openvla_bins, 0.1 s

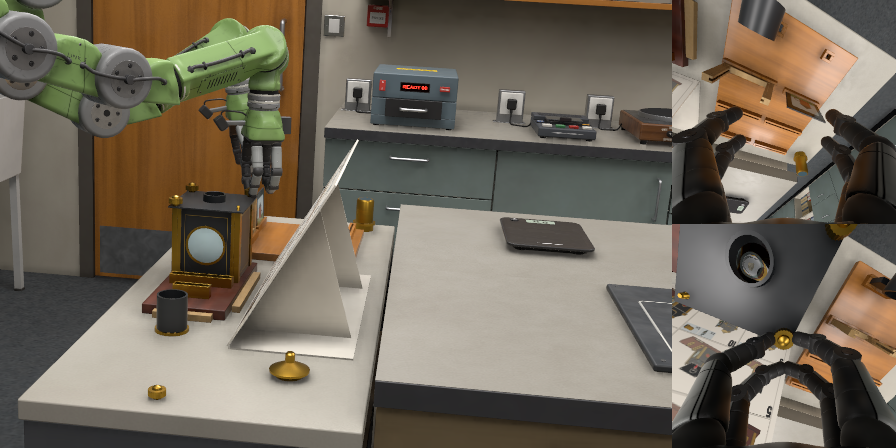R -141 -66 1740, -6 97 24, -33 -25 91, 16, tips 18 -16 146, 18 16 146, -18 5 142, -18 -5 142. L -176 -130 1956, 13 94 31, -30 -26 92, 93, tips 18 54 147, 18 -54 146, -18 -54 147, -18 54 147. Base. Camera 543, 6 -97 -25

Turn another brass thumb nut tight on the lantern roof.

129 128 127 128 141 130 3 128 128 128 128 128 128 128 128 128 128 128 128 128 128 128 128 128 128 188 128 128 128 128 128 128 128 128 128 128 128 128 128 128 128
